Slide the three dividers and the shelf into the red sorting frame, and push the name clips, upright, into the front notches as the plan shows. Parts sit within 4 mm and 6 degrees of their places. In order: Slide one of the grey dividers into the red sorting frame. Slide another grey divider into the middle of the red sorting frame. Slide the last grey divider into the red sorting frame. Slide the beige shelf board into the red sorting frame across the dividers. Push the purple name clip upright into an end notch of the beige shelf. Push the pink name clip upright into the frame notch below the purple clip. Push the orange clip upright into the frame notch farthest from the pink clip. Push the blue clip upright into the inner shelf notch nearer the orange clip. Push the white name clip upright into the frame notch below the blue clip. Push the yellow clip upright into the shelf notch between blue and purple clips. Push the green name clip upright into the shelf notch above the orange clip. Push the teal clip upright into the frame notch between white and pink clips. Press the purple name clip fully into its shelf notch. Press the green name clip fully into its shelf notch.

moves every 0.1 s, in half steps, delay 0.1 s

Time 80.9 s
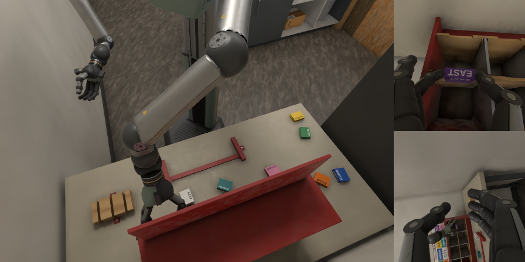C558 R369669409480517404503598517030t500476644i523523646m500523647r477523647e354602517 L473669275521576438595500531051t500536645i523423645m500467647r477412641e515576350

Lm500499500
Lt500501500
Lt500501500m500499500
Lt500502500
Lt500506500i500498499m500495500r500499499
Lt500511500i500487493m500490500r500493495
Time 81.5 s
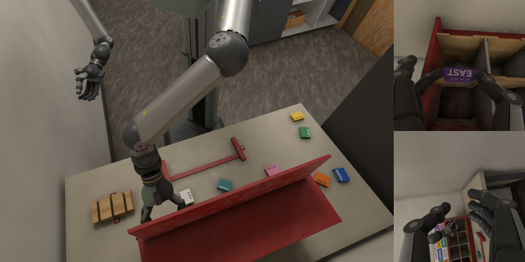C558 R369669409480517404503598517030t500476644i523523646m500523647r477523647e354602517 L473669275521576438595500531055t500537645i523423645m500465647r477412641e515576350

Lt500514500i500481489m500490500r500489492
L502498504t500513500i500481488r500489491
L495498523t500510500i500488491r500494495
L489500547t500503500i500493494m500499500r500496497
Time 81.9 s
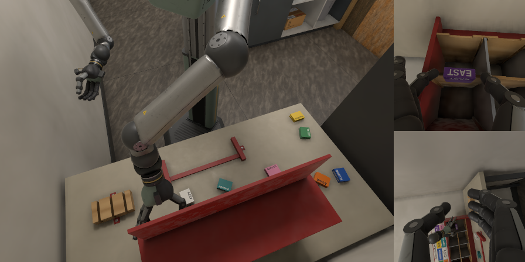C558 R369669409480517404503598517030t500476644i523523646m500523647r477523647e354602517 L473669276521575438595499531077t500550645i523403634m500455647r477403634e516576350

L498504574500500500500t500496500i500496496
L521510591503498501500i500497497r500496496
L559518582t500495500r500497497e561502494
L595524564504498503500e583500498
